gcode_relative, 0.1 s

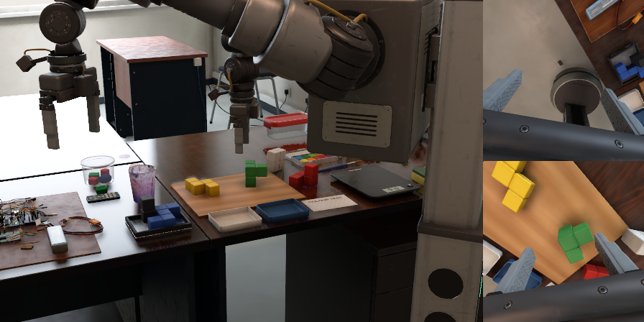R 474 -309 128, 0 0 -100, 24 -97 0, 83. L 560 272 303, 0 0 -100, 0 -100 0, 110. Base. Camera -187 1159 621, 39 -86 -32, -91 -41 -1

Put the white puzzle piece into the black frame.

T1 G91 G1 X-5.7 Y-23.8 Z-0.3 A0.1 B0.0 C-2.8 S82.9
